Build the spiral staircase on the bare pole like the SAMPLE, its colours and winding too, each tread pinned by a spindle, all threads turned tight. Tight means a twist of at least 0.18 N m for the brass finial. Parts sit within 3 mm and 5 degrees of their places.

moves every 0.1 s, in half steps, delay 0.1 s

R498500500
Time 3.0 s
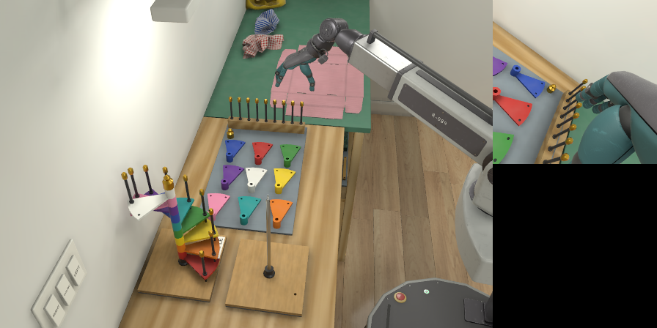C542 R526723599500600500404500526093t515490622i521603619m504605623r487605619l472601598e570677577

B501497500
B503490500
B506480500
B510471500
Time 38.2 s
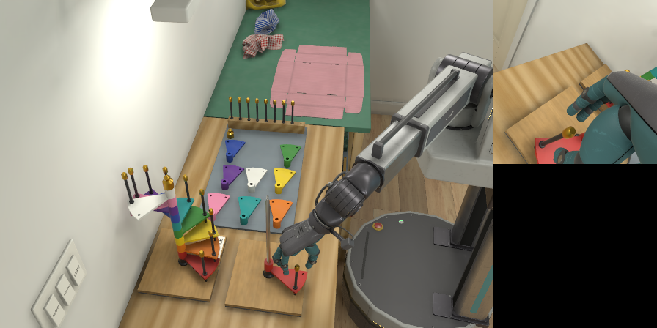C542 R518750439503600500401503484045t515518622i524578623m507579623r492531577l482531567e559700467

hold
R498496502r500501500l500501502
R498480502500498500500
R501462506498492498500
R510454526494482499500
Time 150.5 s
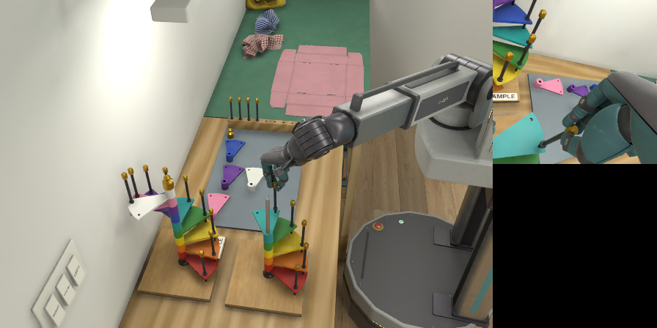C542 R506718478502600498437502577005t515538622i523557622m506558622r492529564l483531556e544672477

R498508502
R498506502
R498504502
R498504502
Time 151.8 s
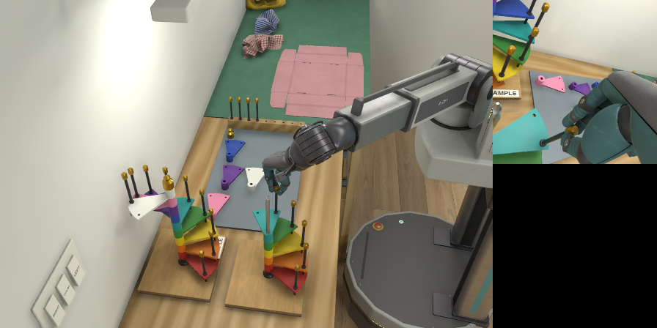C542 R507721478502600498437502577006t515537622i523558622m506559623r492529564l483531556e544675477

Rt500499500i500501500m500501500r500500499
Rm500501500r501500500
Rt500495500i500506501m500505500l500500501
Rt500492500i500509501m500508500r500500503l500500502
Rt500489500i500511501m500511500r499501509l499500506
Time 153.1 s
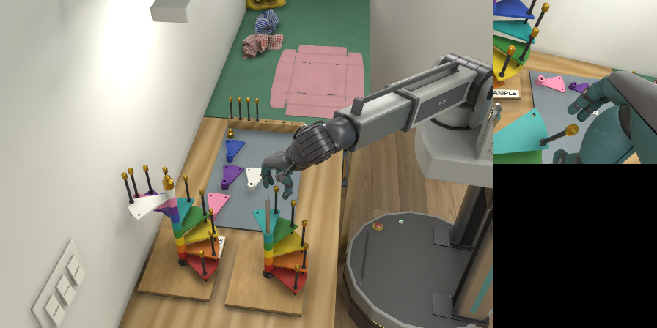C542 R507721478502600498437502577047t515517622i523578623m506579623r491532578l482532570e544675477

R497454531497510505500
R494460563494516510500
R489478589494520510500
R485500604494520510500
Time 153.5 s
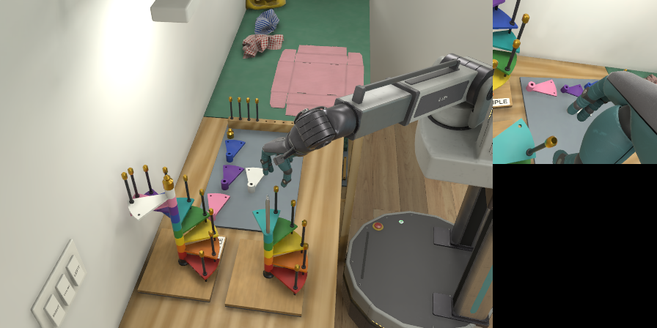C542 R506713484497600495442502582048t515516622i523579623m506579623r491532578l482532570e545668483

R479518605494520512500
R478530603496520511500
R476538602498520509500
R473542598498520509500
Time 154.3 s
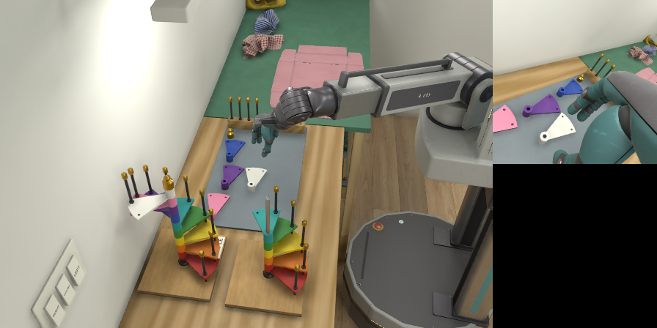C542 R496725527480598492469501595048t515516622i523579623m506579623r492532578l482532570e540681517

R471554591498518509500
R471554589498520511500
R471556589499520513500
R469558587500518510500
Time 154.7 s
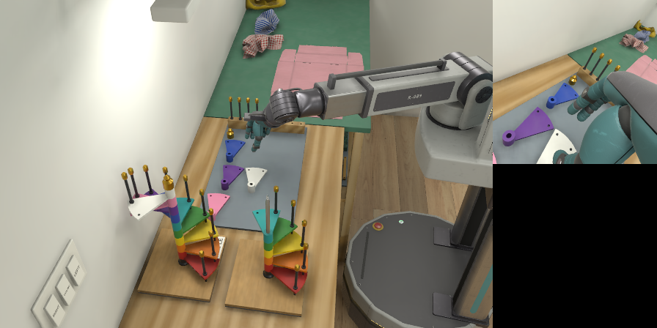C542 R490737546472596494482501598048t515516622i523579623m506579623r492532578l482532570e536692532

R468560585500518510500
R468560583501520512500
R468566577501522512500
R466570567501520512500
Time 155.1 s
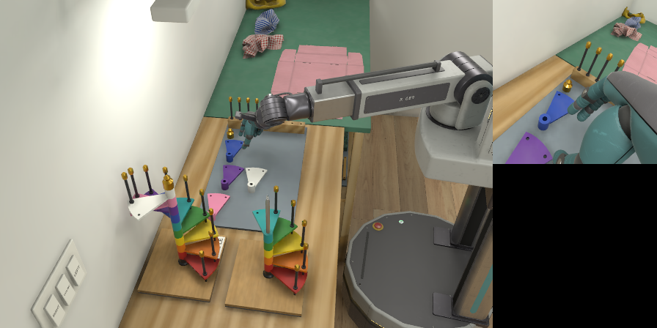C542 R484748562465594497494501600048t515516622i523579623m506579623r492532578l482532570e530704545

R469562546502518510500
R477548524502514508500
R487528507
hold
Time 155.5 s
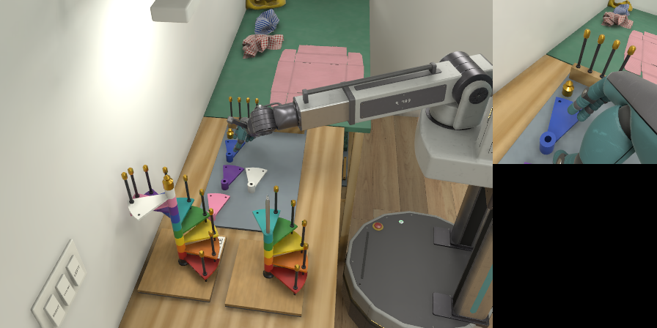C542 R477763575457590504510500600048t515516622i523579623m506579623r492532578l482532570e524716550

hold
R498498502
hold
R497506503t500502500i500502500m500497500
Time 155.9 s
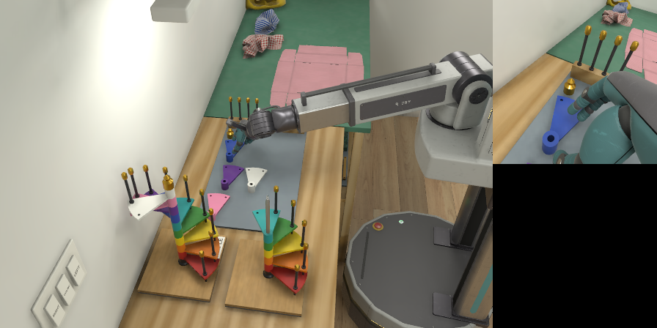C542 R476764575457590504510500599048t515516622i523579623m506579623r492532578l482532570e523718550

R490520502t500504500i500500499m500495500
R482534504m500495500
R477544505t500503500i500498500m500495500
R479544505t500503500i500495500m500495500
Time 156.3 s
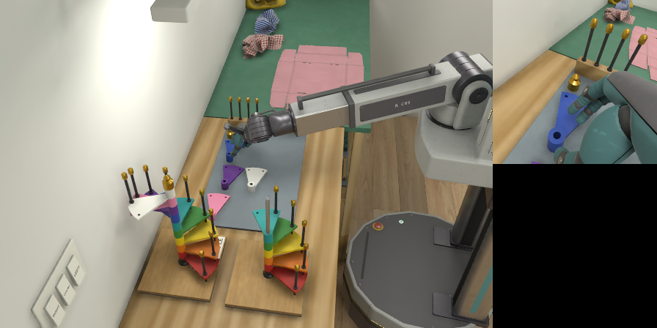C542 R474770575457590504510500599042t515520622i523579623m506574623r492532578l482532570e521721550

R482536504t500503500m500495500
R486524503t500504500i500495500m500495500
R493512504t500504500i500496500m500495500
Rt500504500i500496500m500495500
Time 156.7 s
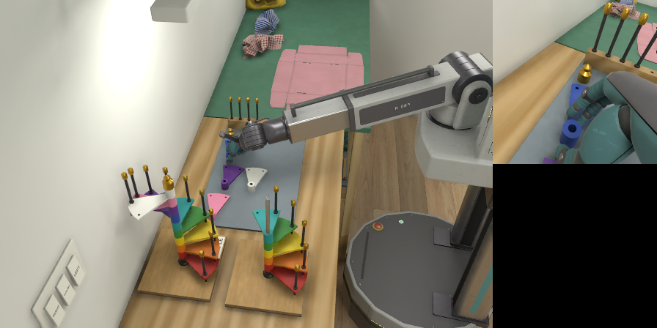C542 R470776576457590504510500599032t515523622i523573623m506568623r492532578l482532570e517728550

R500502502500500500500t500504500i500496500m500495500
Rt500504500i500497500m500495500
Rt500504500i500496500m500495500
Rt500499500i500496500m500495500
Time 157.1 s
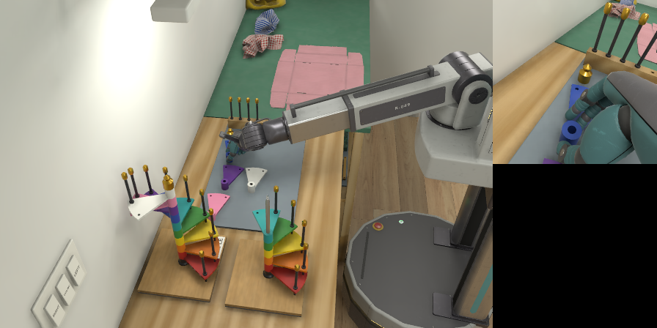C542 R470776576457590505510500599024t515527622i523568623m506563623r492532578l482532570e517728550

Ri500496500m500494500
Ri500496500m500500499
Rt500502500i500496500
Ri500496500
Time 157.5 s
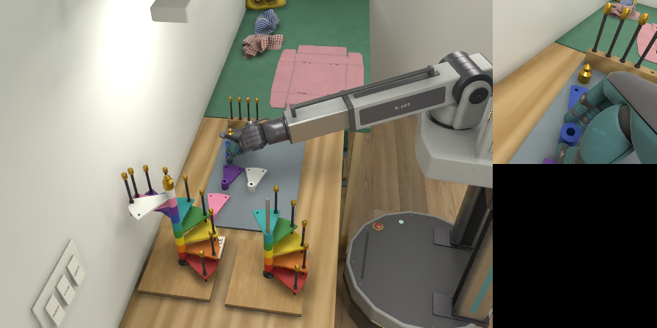C542 R470776576457590505510500599022t515524622i523563623m506560623r492532578l482532570e517728550

Ri500496499
Ri500496499m500501500
hold
Rt500508498i500501500m500499500
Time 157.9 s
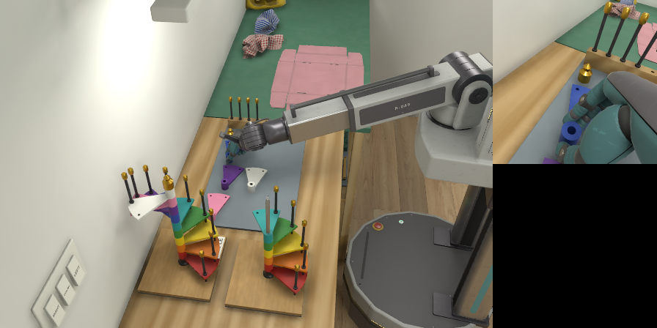C542 R470777576457590504510500599020t515526623i524559622m506561622r492532578l482532570e517728550

Rt501515496i499498500m500496499r500499496l501499497
Rt502520494i499494499m499493498
R500498502t501517494i499492498m499492497r500499496l502499496
R500482500t501517494i499491497m499490496r500499496l502500496
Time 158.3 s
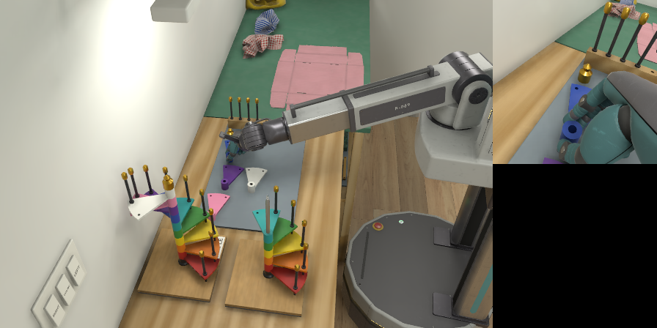C542 R470777576457590505510500599017t515529622i523560622m507562622r492531576l482532568e517728550

R500460498500496500500r500499496l502500496
R506436480500490500500r500499496l501499496
R511420459500486500500i498493498r500499496l500499496
R517418439500484500500
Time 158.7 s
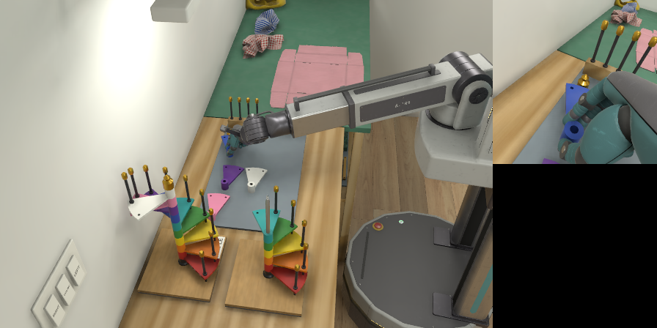C542 R471769574457590503507500600015t515530622i524559622m506561622r492530572l484531563e519721549

R519424428500486500500m500490496r500499496l500500497
R521430421500486500500i499492498r500499496
R521434419500486500500
R520438417498484500500r500500496l501501498
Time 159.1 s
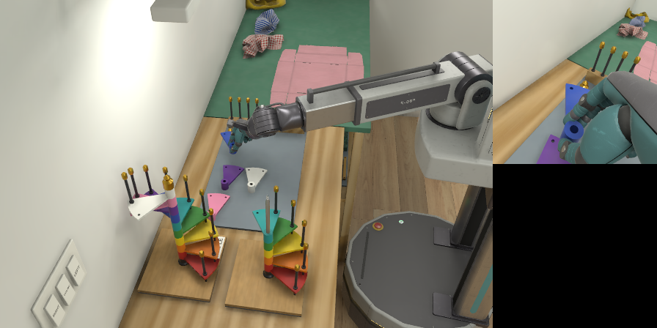C542 R476750556457590498495499600015t515530622i523559622m507562623r492528567l483530558e525707538

R522440415498484500500
R521440413500486498500
R521440413500486498500
R522440415500486500500
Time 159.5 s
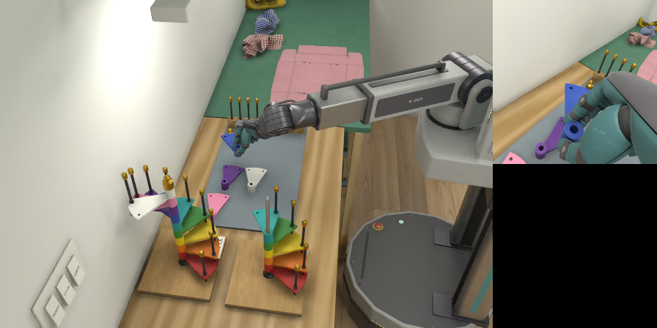C542 R481736536458590493484500599015t515530622i523559622m507561623r492529565l484531556e532696525

R522440415500484500500
R522440415498484500500
R522440415498486500500
R520440416500486500500
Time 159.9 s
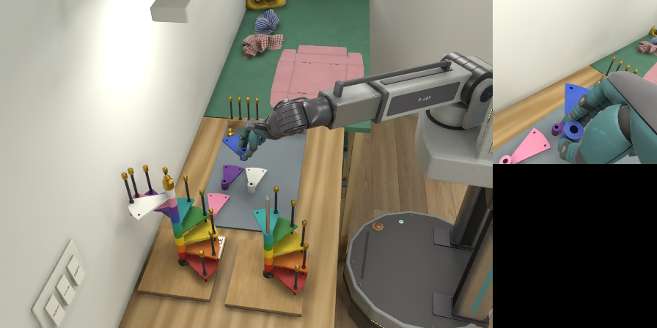C542 R485725519458590489474500597015t515530622i523559622m507561623r492529565l484531556e538685512

R519440414500486498500
R519440414498486498500
R522440415498486500500
R521442413500486500500t502515495m499489495r500500498l500500501
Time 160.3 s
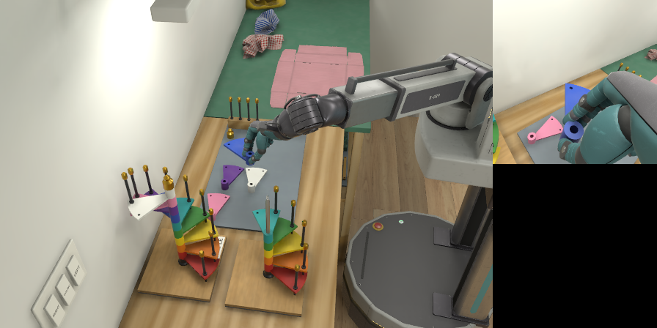C542 R491710497460590484463500593015t515530622i523559622m507561623r492529565l484531556e543673498

R521444413500486500500
R521448411500486500500
R522452409498486500500
R522460407498486498500
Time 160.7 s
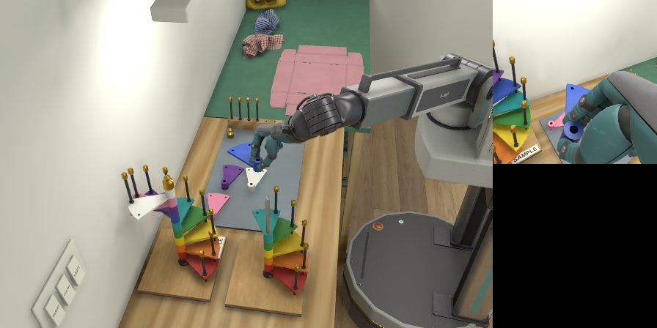C542 R496698477462591481454499589015t516530622i523559622m506561622r492529564l483531556e548663483

R524470406500486498500
R519484422500488500500
R512496446498490500500t501514496i499493498m499490496
R506500474t501512497i499494499m499491497
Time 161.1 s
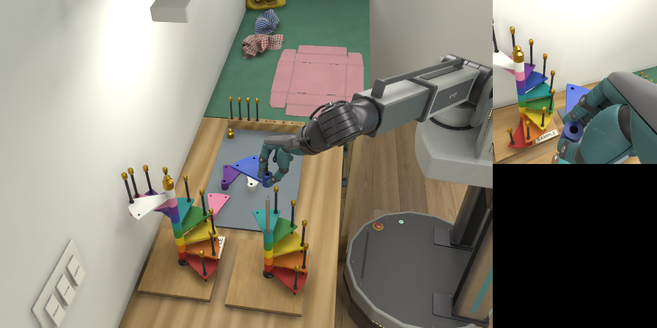C542 R501693458464591478446499584015t516530622i523559622m506561622r492529564l483531556e552656468

R501500494t501511497i499495499m500492497
R498500502
Ri499496499m500493497
hold
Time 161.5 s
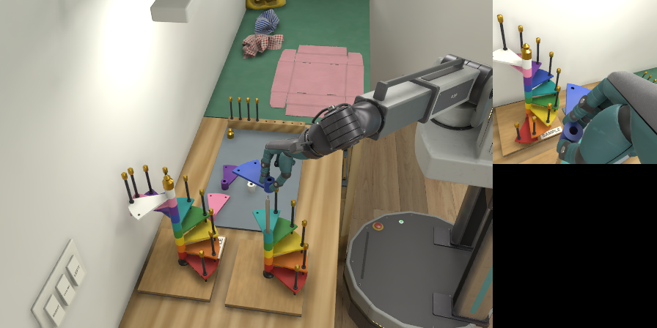C542 R502693456465591476445500583016t516529622i523559622m507560623r492529564l483531556e553656465

R495506503502504498500
R491514504505508497500
R491524504505510497500
R495532503505508497500
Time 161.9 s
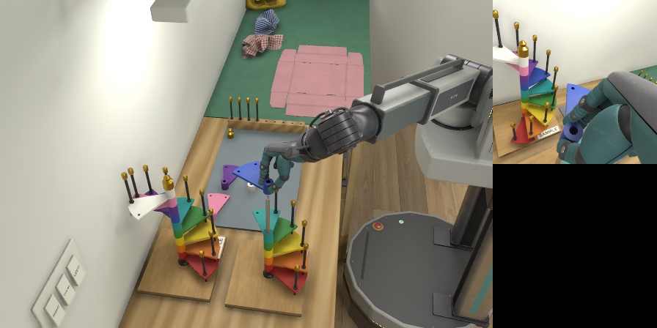C542 R501695456465592480448499585016t516529622i523559622m506560623r492529564l483531556e551658464

R497534503
R497536503
R499538504
R499542504
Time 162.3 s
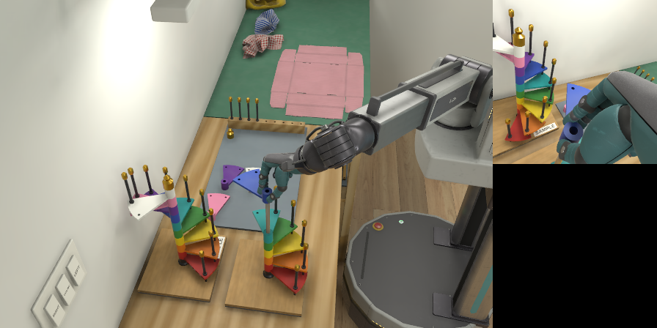C542 R500703456466592483450498587016t516529622i523559622m506560623r492529564l483531556e550664462

R498558502
R498574502
R498584502500502500500
R498586502t500514496m500492496
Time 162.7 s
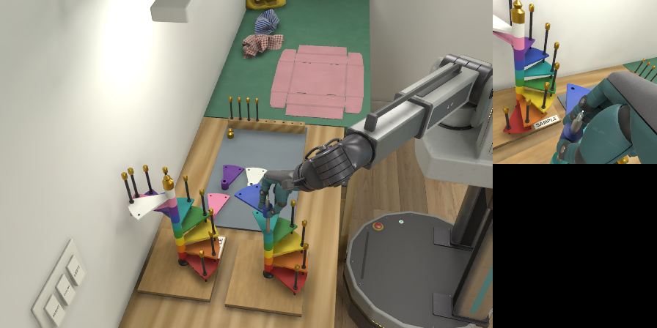C542 R500717456466592483450498587016t516529622i523559622m506560623r492529564l483531556e550675462

R499570504498500500500t500515496i499495499m499491496
R499548504t500517494i499494498m499490495
R498526502t500515495i500495499m499491496
Rt500513496i500496499m500492497
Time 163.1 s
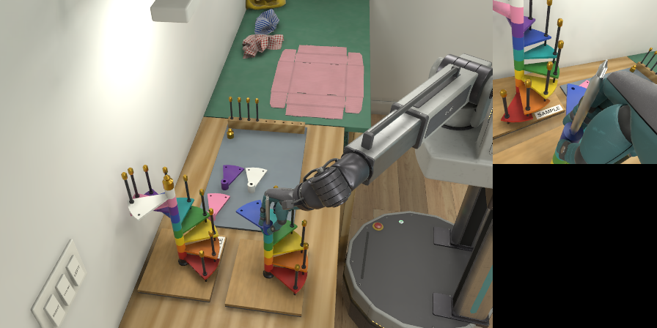C542 R500731456465592482451498587015t516529622i523558622m506560622r492529564l483531556e551688462

Rt500511497i500497499m500493497
Rt500513496i499496499m500492496
Rt500512496
Rt500512497m500493497
Rt500507498i500498499m500496498r500500499
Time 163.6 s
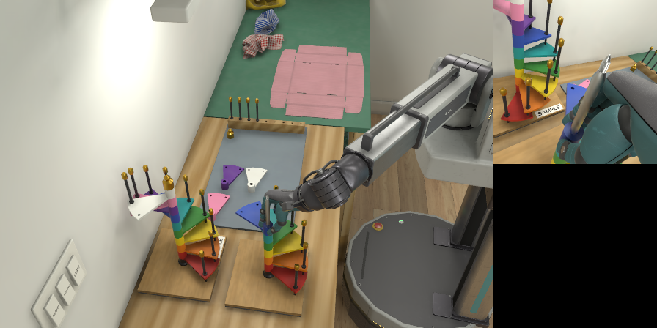C542 R500731456465592482451498587015t516529622i523558622m506560622r492529564l483531556e551689462

Rt500501500i500499500m500499500r500500499
R498498502t500499500i500501500m500501500r499500500l500500499
Rr499500500l500500499
Ri500502501m500501500r501500500l500500501
